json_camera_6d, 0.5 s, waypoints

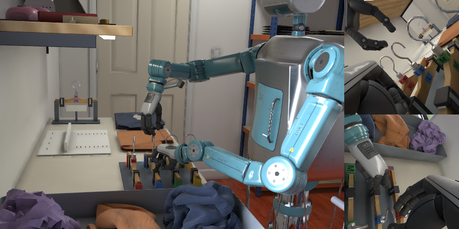R -63 55 1372, 14 88 44, -56 44 -70, 23, tips 15 28 124, 23 66 125, 6 66 125. L -51 190 1315, -42 75 50, 63 64 -43, 0, tips 21 -45 80, 17 -50 125, 6 -43 75. Base. Camera 548, 4 -98 -21
{"right": {"position": [-0.063, 0.055, 1.372], "rotation": [0.819, 0.148, -0.554, -0.556, 0.441, -0.704], "gripper": 0.023, "thumb": [0.015, 0.028, 0.124], "index": [0.023, 0.066, 0.125], "middle": [0.006, 0.066, 0.125]}, "left": {"position": [-0.051, 0.190, 1.315], "rotation": [0.646, -0.136, 0.751, 0.634, 0.642, -0.430], "gripper": 0.000, "thumb": [0.021, -0.045, 0.080], "index": [0.017, -0.050, 0.125], "middle": [0.006, -0.043, 0.075]}, "base": [0.000, 0.000, 0.000]}

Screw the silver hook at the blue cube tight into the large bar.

{"right": {"position": [-0.064, 0.054, 1.378], "rotation": [0.821, -0.091, 0.564, 0.532, 0.479, -0.698], "gripper": 0.023, "thumb": [0.015, 0.028, 0.124], "index": [0.023, 0.066, 0.125], "middle": [0.006, 0.066, 0.125]}, "left": {"position": [-0.051, 0.199, 1.316], "rotation": [0.645, -0.135, 0.753, 0.642, 0.629, -0.437], "gripper": 0.000, "thumb": [0.022, -0.044, 0.081], "index": [0.016, -0.053, 0.125], "middle": [0.006, -0.043, 0.075]}, "base": [0.000, 0.000, 0.000]}
